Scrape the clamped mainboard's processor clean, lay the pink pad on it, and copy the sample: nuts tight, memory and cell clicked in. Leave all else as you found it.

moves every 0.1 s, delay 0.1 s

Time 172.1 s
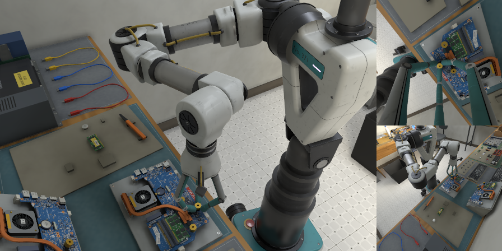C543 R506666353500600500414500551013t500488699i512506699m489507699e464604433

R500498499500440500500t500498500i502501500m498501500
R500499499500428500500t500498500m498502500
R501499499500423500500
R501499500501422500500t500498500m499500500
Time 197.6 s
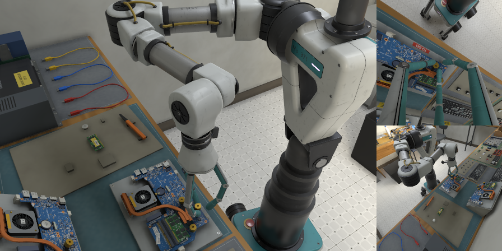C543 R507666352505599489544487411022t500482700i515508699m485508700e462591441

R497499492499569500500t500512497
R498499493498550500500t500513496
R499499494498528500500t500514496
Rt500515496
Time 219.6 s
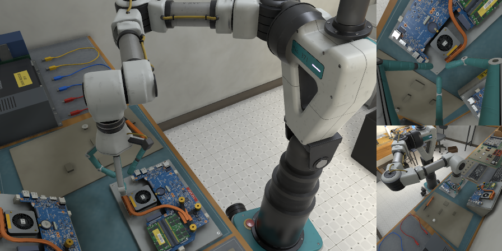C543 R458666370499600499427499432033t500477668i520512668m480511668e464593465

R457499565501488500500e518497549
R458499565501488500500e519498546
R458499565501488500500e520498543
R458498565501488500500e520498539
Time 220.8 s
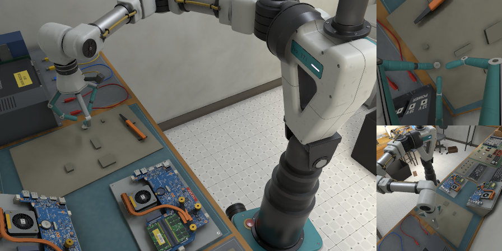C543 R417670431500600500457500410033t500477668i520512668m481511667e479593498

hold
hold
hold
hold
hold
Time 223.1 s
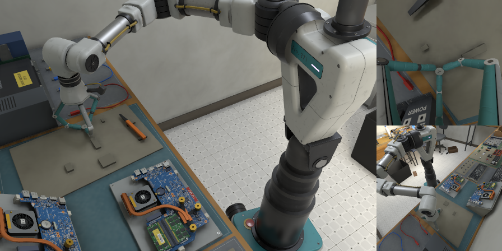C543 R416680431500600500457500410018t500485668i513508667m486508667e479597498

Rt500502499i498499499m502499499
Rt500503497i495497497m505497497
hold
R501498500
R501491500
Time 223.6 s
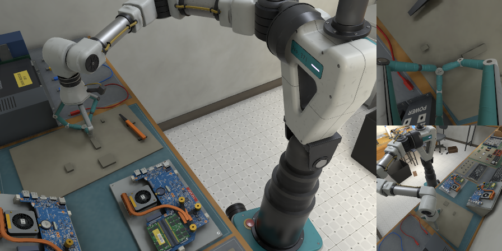C543 R416680431500600500457500410016t500487667i512507667m487508667e480597498

R502483499e500492501
R503475497
R507471493500501500500
R517470483500504500500
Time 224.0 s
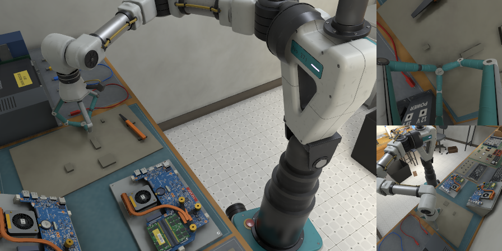C543 R417676431500600500457500410016t500487667i512507667m487508667e480595498

R529473472500508500500
R542481459500511500500
R551490450500513500500e492498488
R556496444500514499500e489500483
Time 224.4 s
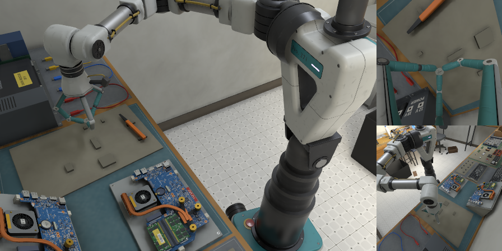C543 R422669426499600500453500412016t500487667i512507667m487508667e479592498

R558498443500515499500e487501479
R559499442500516499500e485503475
R559499442500516500500e483504470
R559499442500516500500e482505465
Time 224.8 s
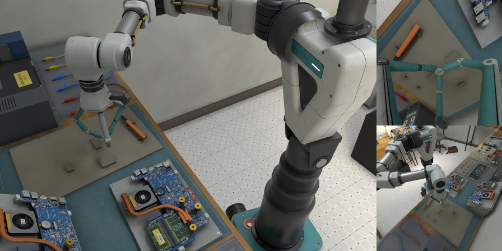C543 R440667408500600501439500421016t500487667i512507667m487508667e475592491

R559499442499515500500e482505460
R559499442499515499500
R559500443499515499500
R557500444500515499500
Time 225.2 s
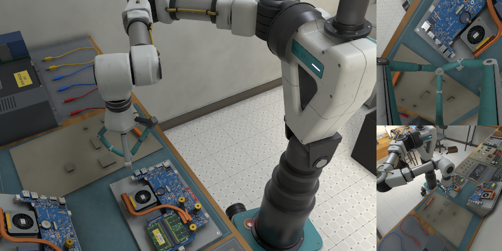C543 R459667389499600501426500433016t500487667i512507667m487508667e468593477

R553502448500514500500
R540507461500511500500
R526513475499507500500
R513512488
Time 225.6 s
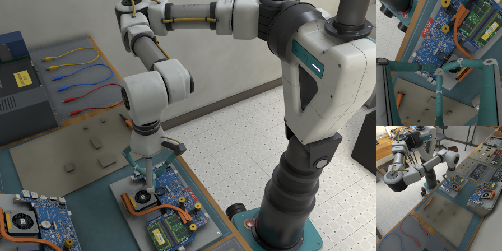C543 R479668369500600501415500447016t500487667i512507667m487508667e463596459

R506508495
Rt500502500m505497497
hold
hold
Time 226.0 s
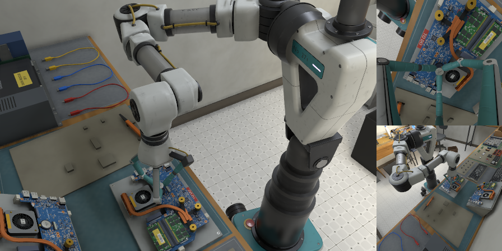C543 R482672366500600500414500449016t500487667i512507667m487508667e463599456

hold
hold
R502504500
R502509499
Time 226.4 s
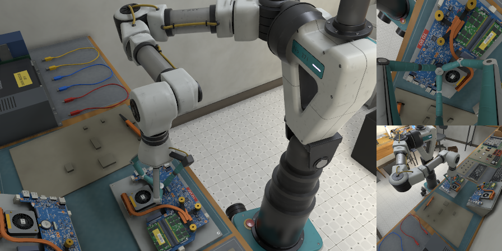C543 R482672366500600500414500449016t500486668i512507667m487507667e463599456

R502511499e500503501
R502509499e500503500
hold
R501502500
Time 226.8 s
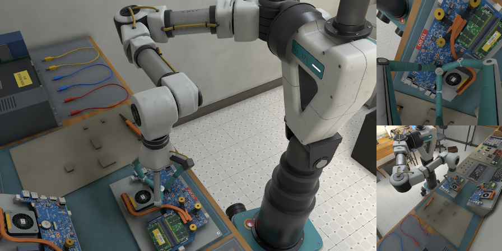C543 R482675366500600500414500449016t500486668i512507667m487507667e463600456

hold
hold
Rt500504498i496499498m504498498
Rt500503498i497499498m503498498
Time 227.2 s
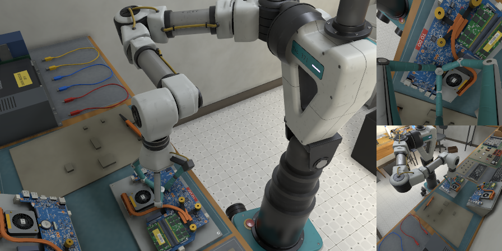C543 R482675366500600500414500449016t500486668i512507667m487507667e463600456

Rt500501500i499500500m501499500
Rt500499500i501500500m499500500
Rt500498500m499501500
Rt500497500i502501500m498501500
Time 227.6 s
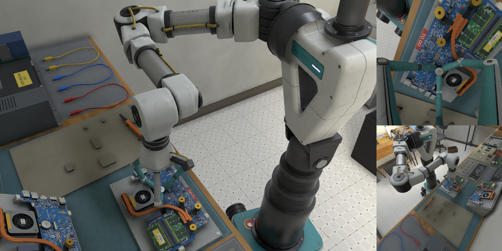C543 R482675366500600500414500449017t500486668i513507667m487507667e463600456

Rt500497500i502501500m498501500
Rt500494500i504503500m496503500
Rt500494501i504503501m495503501
Rt500494501m497502501
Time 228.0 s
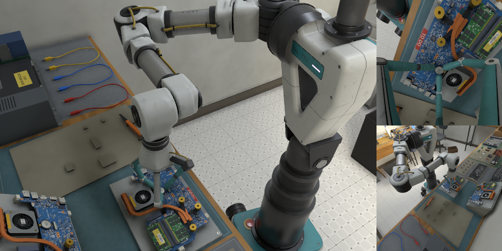C543 R482675366500600500414500449023t500483667i515508667m484509667e463600456

Ri501500501m500500501
Rt500496501
hold
Rt500498501
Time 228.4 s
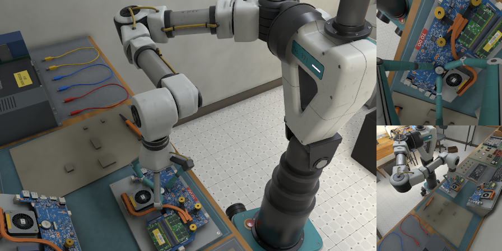C543 R482675366500600500414500449029t500478667i518510668m482510668e463600456

R501496500
R500493500t500499502
Rt500501501
Rt500502500
Rt500502499
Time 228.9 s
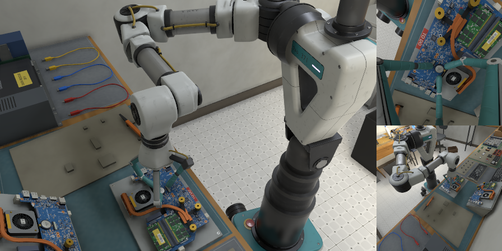C543 R482674367500600500414500449030t500478669i518510668m482510668e463600456

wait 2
Rt500505500i495498500m504497500
hold
Rt500505500i495498500m505497500
Rt500505500i495497500m505498500
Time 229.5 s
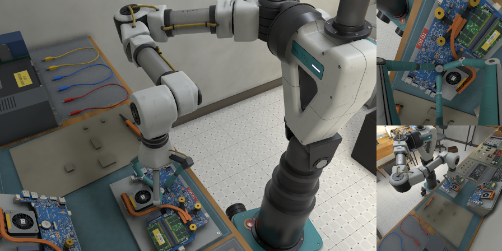C543 R482674367500600500414500449021t500483668i514509668m485508668e463599456

Rt500505500i496497500m505498500
Rt500505500i496497500m505498500
Rt500503498i497498498m503498498
Rt500509494i489494493m511493493
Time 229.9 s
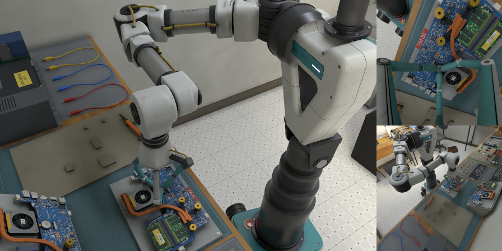C543 R482674367500600500414500449009t500489668i509505668m491506668e463599456

Rt500502499i497498499m503498499
Rt500506497i493496496m507496496
Rt500497503i501501502m499501502
Rt500499502i502502502m498501502
hold
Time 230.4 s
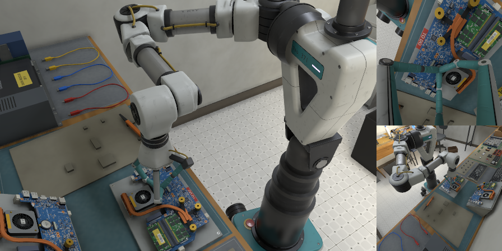C543 R482674367500600500414500449001t500492666i506502666m494503666e463599456

Rt500500501
R501500499
R501504499
R501508499
R501512500
R501515500
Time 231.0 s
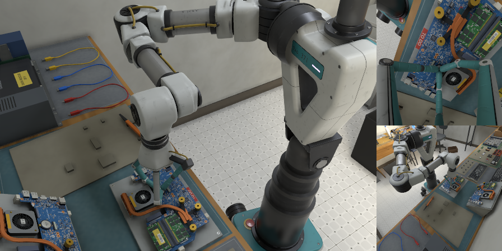C543 R482675366500600500414500449003t500492667i507504667m493504667e463600456

R501518500
R500519500t500498502i500500501m500500501
R500519500t500502500i496498499m504498499
Rt500507498i490494496m510495496
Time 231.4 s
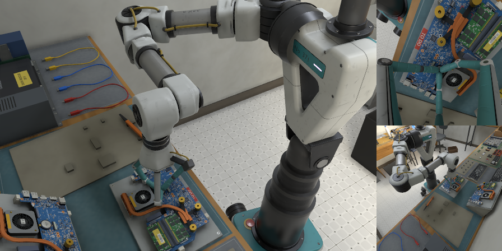C543 R482676366499600499414498449003t500492664i507504665m493504665e464601456

Rt500513494i484491492m516491492
Rt500517490i478487486m523487486
R501515500502501499500t500515492i479488488m522488488
Rt500514493i481489490m520489490
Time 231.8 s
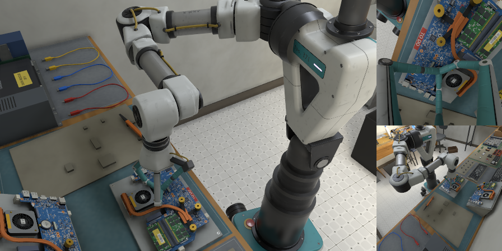C543 R481677366499600498414498449000t500496660i504502661m495502661e464602457

Rt500513494i482490491m519490491
R502513500t500512495i483491492m518491492
R501504500502500499500t500504507i491495505m510495505
R501491500501500500500t500486525i508505523m493505523
R501475499500500500500t500465535i527517533m473517533
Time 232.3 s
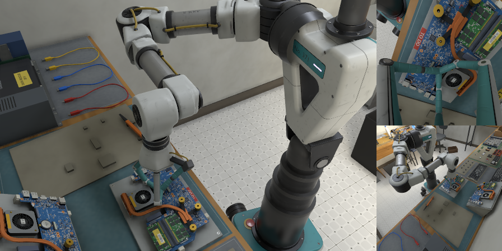C543 R481676366499600498414498450000t500496664i504502665m495502665e464602457

R504462499t500463529i526516525m474516525e498476501
R509453495502500499500t500460519i529518516m472517516e497469493
R513446490t500476507i516509506m482511507
R515448488502500500500t500497500i506503502m493504503
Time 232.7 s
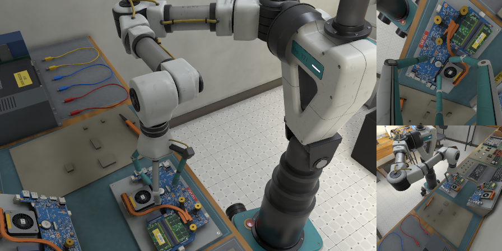C543 R482663365499600498413498450068t500456698i533520696m467519695e463595456

R515461489t500505499m499500501
R510476492t500506498i497498499m503498499
R506488495501500499500t500503499
hold
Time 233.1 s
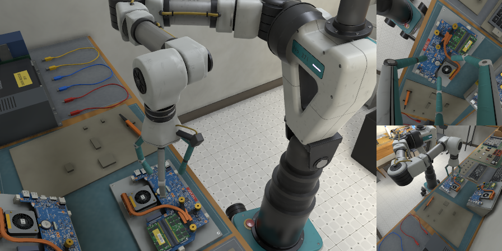C543 R486652362499600500414499450072t500457697i537521697m463521698e462586450

hold
hold
R501499500
hold
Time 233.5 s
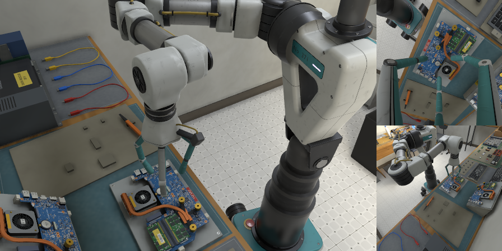C543 R486650362500600500414500450070t500459697i536521697m464521697e462585449

hold
R501499499
hold
hold
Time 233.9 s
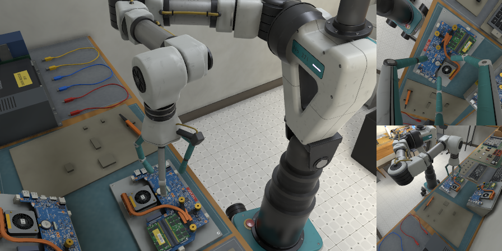C543 R486650362500600500414500450070t500459697i536521697m464521697e462585449

hold
hold
hold
hold
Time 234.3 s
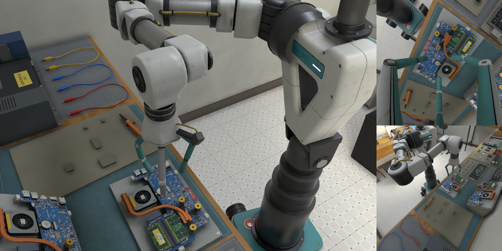C543 R486650362500600500414500450070t500459697i536521697m464521697e462585449

done
